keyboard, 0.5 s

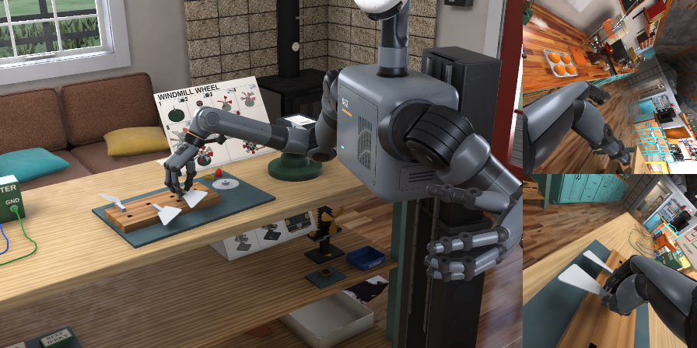R -255 695 1602, 0 100 0, -80 0 -60, 6, tips 16 34 123, 24 57 125, 6 58 124, -13 40 60. L 223 364 709, -98 1 22, 21 -34 92, 96, tips 17 13 122, 29 -106 124, 6 -107 125, -18 -107 121. Base. Camera 772, -1 38 93, 100 3 0

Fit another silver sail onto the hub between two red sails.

R> d35 r31 w72 i5 e6 j13 x6 ring 0 1 -2
